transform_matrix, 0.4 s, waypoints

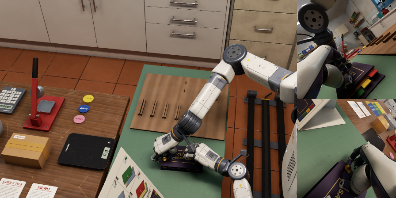R 551 -146 24, 0 0 -100, 93 38 0, 6, tips 18 32 106, 19 61 108, 7 45 63, -10 42 56, -22 41 51. L 444 -180 50, 64 -30 -71, -64 31 -70, 14, tips 15 -33 124, 21 -62 126, 4 -62 125, -12 -63 122, -28 -65 109. Base. Camera 378 761 1304, 17 -69 -71, -98 -20 -4
right matrix: -0.380 0.925 -0.002 0.551 0.925 0.380 0.000 -0.146 0.001 -0.002 -1.000 0.024; gripper: 0.006; thumb: 0.018 0.032 0.106; index: 0.019 0.061 0.108; middle: 0.007 0.045 0.063; ring: -0.010 0.042 0.056; little: -0.022 0.041 0.051
left matrix: -0.435 -0.638 0.635 0.444 -0.900 0.312 -0.304 -0.180 -0.005 -0.704 -0.710 0.050; gripper: 0.014; thumb: 0.015 -0.033 0.124; index: 0.021 -0.062 0.126; middle: 0.004 -0.062 0.125; ring: -0.012 -0.063 0.122; little: -0.028 -0.065 0.109
base: 0.000 0.000 0.000

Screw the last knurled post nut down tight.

right matrix: 0.460 0.888 -0.004 0.552 0.888 -0.460 -0.001 -0.147 -0.002 -0.003 -1.000 0.023; gripper: 0.000; thumb: 0.019 0.039 0.102; index: 0.020 0.053 0.104; little: -0.021 0.041 0.051
left matrix: -0.433 -0.647 0.628 0.446 -0.901 0.319 -0.293 -0.179 -0.010 -0.693 -0.721 0.038; gripper: 0.042; thumb: 0.013 -0.005 0.126; index: 0.021 -0.063 0.126; ring: -0.012 -0.064 0.122
